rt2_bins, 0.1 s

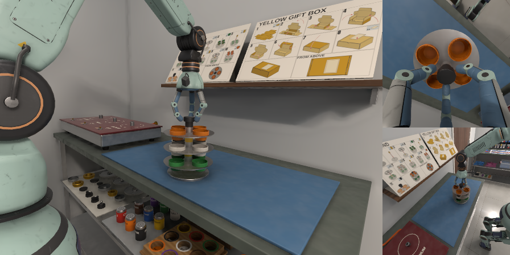R 437 36 210, 0 0 -100, -9 100 0, 45, tips 0 -31 147, 26 15 147, -26 15 146. Base. Camera -63 -448 291, 72 68 -17, 69 -72 2

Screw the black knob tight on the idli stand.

0 128 128 128 128 128 169 175 128 128 128 128 128 128 128 128 128 128 128 128
